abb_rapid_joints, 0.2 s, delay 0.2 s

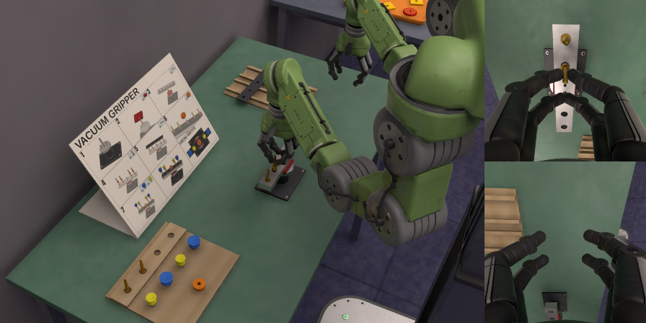R joints 46 -31 88 47 133 131 -91, 347 -469 149, 0 0 -100, -100 4 0, 47, tips 18 -32 146, 18 31 146, -18 31 146, -18 -32 146. L joints -40 -6 56 58 52 -138 -90, 414 -86 127, 0 -1 -100, 100 -5 0, 2, tips 18 9 146, 18 -10 146, -18 -6 146, -18 5 146. Torso joints 801. Base. Camera 70 877 1130, 30 -64 -71, -91 -42 0
T_ROB_R: MoveAbsJ [45.6,-31.2,88.2,47.2,132.5,130.9,-90.8], vmax, fine, tool0;
T_ROB_R: g_MoveTo 47.3;
T_ROB_R: Set_thumb [18.4,-31.9,146.1];
T_ROB_R: Set_index [18.4,31.4,146.3];
T_ROB_R: Set_middle [-18.4,31.2,146.0];
T_ROB_R: Set_ring [-18.4,-32.0,146.2];
T_ROB_L: MoveAbsJ [-40.2,-6.1,55.9,58.4,52.5,-137.7,-90.4], vmax, fine, tool0;
T_ROB_L: g_MoveTo 2.3;
T_ROB_L: Set_thumb [18.4,8.6,146.4];
T_ROB_L: Set_index [18.4,-9.7,146.1];
T_ROB_L: Set_middle [-18.4,-5.7,145.6];
T_ROB_L: Set_ring [-18.4,5.2,145.6];
Set_torso [801.2];
Set_base [0.0,0.0,0.0];

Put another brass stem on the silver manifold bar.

T_ROB_R: g_MoveTo 47.1;
T_ROB_R: Set_thumb [18.4,-32.7,146.0];
T_ROB_R: Set_index [18.4,30.9,146.2];
T_ROB_R: Set_middle [-18.4,30.7,146.0];
T_ROB_R: Set_ring [-18.4,-32.1,146.2];
T_ROB_L: MoveAbsJ [-40.3,-5.7,53.6,58.8,50.7,-135.2,-92.2], vmax, fine, tool0;
T_ROB_L: g_MoveTo 0.0;
T_ROB_L: Set_thumb [18.4,-2.7,141.1];
T_ROB_L: Set_index [18.4,7.1,138.4];
T_ROB_L: Set_middle [-18.4,8.4,138.5];
T_ROB_L: Set_ring [-18.4,-8.7,138.6];
Set_base [0.0,0.1,0.0];
